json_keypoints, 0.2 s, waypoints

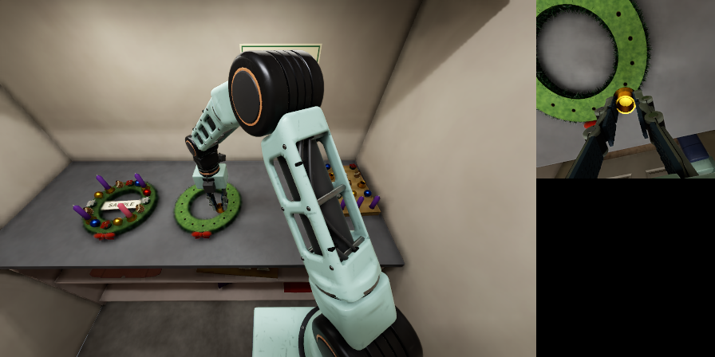R 447 315 126, 0 0 -100, 1 -100 0, 26. Base. Camera 1 135 726, 70 0 -72, -1 -100 0
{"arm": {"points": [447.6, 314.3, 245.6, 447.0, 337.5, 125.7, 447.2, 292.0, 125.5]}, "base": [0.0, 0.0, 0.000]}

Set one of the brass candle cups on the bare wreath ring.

{"arm": {"points": [451.4, 313.5, 212.8, 451.3, 332.7, 92.9, 451.6, 295.4, 92.7]}, "base": [-0.1, -0.1, 0.000]}
